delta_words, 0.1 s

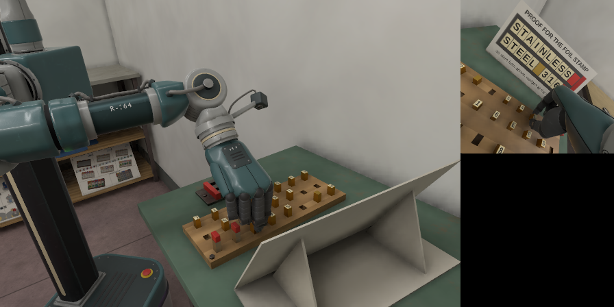R 11 319 405, 1 100 0, 52 0 -85, 1, tips 15 35 125, 16 57 126, 6 44 72, -10 41 64, -21 39 58. Camera 353, -4 43 90, 100 9 0

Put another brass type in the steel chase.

R left 1 up 15 away 3 tipaway 0 close 1t500507498i501492499m500500497r500500497l500500498
